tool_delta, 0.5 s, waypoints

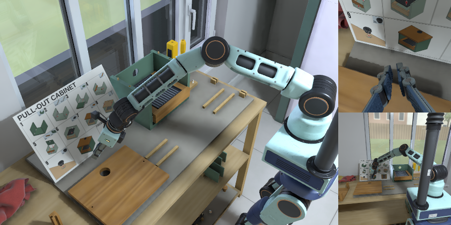R -285 1026 873, -49 87 7, 17 2 98, 12. Base. Camera 1119, 0 68 73, 100 0 0

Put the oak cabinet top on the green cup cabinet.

R482496530499500500500 B500500500
